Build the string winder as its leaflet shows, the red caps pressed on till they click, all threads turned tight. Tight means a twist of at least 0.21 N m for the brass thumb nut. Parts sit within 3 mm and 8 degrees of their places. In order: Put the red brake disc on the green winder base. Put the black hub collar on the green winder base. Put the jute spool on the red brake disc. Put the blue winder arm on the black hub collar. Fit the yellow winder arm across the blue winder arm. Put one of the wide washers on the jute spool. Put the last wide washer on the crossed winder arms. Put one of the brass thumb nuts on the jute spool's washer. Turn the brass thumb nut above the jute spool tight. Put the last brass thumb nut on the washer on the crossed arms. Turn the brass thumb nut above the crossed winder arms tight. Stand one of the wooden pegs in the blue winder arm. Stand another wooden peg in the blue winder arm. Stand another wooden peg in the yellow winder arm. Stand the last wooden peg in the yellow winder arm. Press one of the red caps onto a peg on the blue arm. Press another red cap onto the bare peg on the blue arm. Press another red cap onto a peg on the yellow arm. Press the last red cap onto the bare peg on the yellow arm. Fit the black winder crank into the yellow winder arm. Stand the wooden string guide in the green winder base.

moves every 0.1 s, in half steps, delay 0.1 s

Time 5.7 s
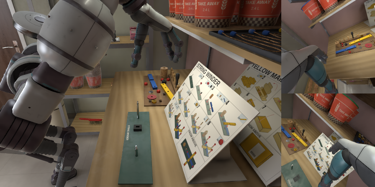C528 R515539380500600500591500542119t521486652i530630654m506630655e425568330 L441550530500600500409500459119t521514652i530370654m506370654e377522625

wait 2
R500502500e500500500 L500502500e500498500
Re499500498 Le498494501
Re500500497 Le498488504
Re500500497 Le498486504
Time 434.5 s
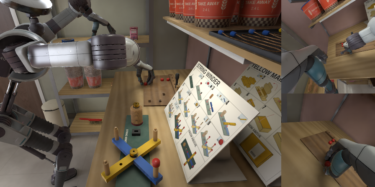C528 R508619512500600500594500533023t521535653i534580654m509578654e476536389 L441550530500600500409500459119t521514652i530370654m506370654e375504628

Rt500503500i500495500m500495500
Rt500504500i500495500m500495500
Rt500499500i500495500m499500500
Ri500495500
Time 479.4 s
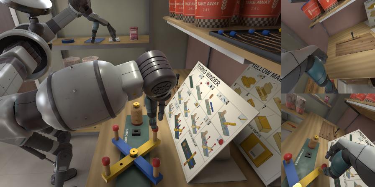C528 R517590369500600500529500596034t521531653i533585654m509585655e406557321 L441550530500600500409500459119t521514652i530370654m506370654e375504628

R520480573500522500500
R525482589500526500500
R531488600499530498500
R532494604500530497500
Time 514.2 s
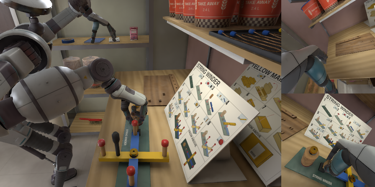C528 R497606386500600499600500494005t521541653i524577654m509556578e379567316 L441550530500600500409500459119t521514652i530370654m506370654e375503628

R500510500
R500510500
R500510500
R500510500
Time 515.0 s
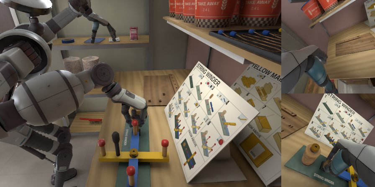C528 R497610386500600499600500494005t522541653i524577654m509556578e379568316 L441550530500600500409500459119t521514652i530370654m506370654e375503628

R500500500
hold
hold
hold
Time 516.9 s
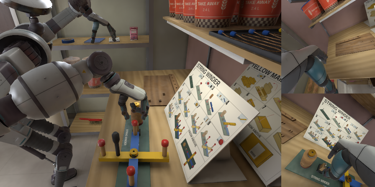C528 R496595387500600500600500494032t521522653i521596655m509554590e382568317 L441550530500600500409500459119t521514652i530370654m506370654e375503628

R467434520t500488500i500511500m500500502
R463454524t500488500i500511500
R463474524t500489500i500510500
R473494518i500506500
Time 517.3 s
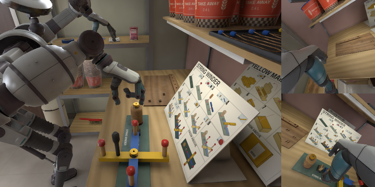C528 R489582391501600500600499494053t521508653i521610655m509554592e383568317 L441550530500600500409500459119t521514652i530370654m506370654e375504627

R486504511i500502500
R494506505
hold
hold
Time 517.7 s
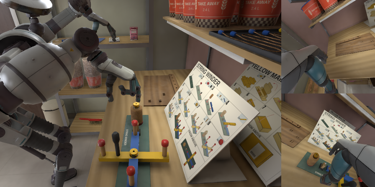C528 R486583393500600499600500494060t521503653i521613655m509554592e382568317 L441550530500600500409500459119t521514652i530370654m506370654e375504627

hold
hold
R500492500
R500482500
R493464498
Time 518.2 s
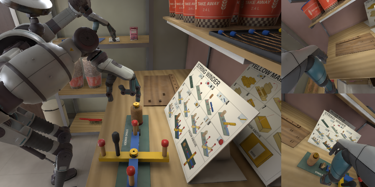C528 R486581393500600500600500494060t521503653i521613655m509554592e383568317 L441550530500600500409500459119t521514652i530370654m506370654e375504628

R485450497
R469436496500502500500e504494499
R455434497
R443440498
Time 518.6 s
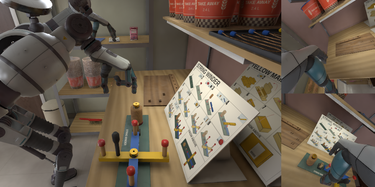C528 R480569392500600500600500493060t521503653i521613655m509554592e384568317 L441550530500600500409500459119t521514652i530370654m506370654e375503627

R440452501
R446470501
R454488500
R469504499500498503500
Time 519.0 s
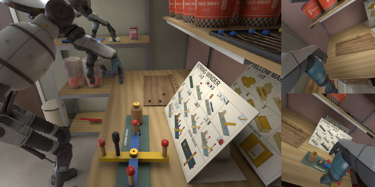C528 R468562392501600500600499493060t521503653i521613655m509554592e382570317 L441550530500600500409500459119t521514652i530370654m506370654e375503628

R482510499
hold
hold
hold
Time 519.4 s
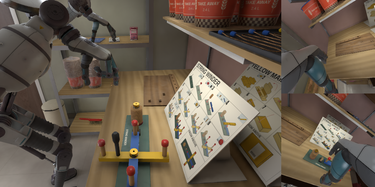C528 R466563392500600500600500494060t521503653i521613655m509554592e380572317 L441550530500600500409500459119t521514652i530370654m506370654e375503628

hold
hold
hold
hold
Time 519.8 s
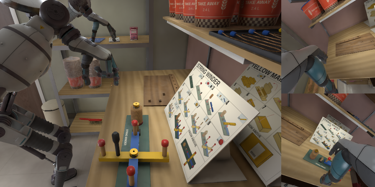C528 R466563392500600500600500494060t521503653i521613655m509554592e380572317 L441550530500600500409500459119t521514652i530370654m506370654e375503628

hold
hold
hold
hold
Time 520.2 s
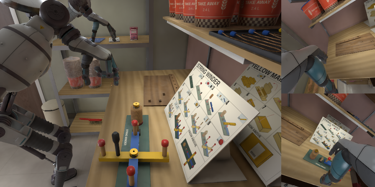C528 R466563392500600500600500494060t521503653i521613655m509554592e380572317 L441550530500600500409500459119t521514652i530370654m506370654e375503628

done
